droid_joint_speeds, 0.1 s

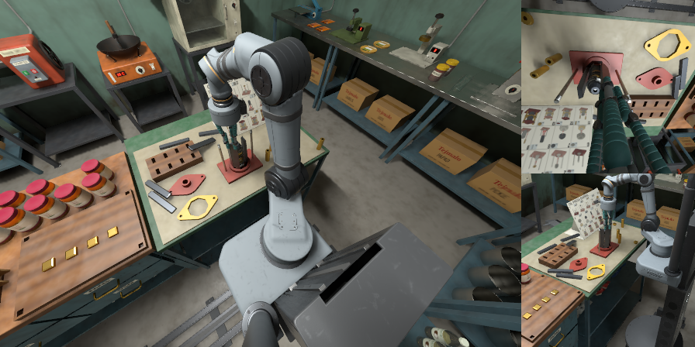R joints 35 -44 6 111 -22 75 123, 475 -49 218, 0 -1 -100, -71 71 -1, 20. Torso joints 725. Base. Camera -1 129 746, 46 -31 -83, -56 -83 0

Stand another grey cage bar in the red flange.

[0.01, 0.02, 0.08, 0.02, 0.04, -0.12, 0.01, 0.92, 0.000, 0.000, 0.000, 0.00]
